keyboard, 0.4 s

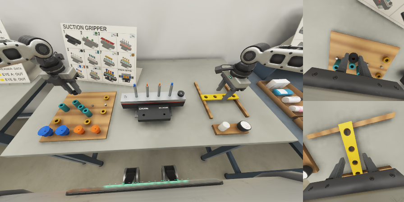R 365 388 352, 0 100 0, -5 0 100, 54. L -376 360 342, 0 100 0, 100 0 5, 28. Base. Head -3 52. Camera 426, 0 79 61, 100 0 0

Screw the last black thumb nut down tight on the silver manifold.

L> d86 r28 s16 x9
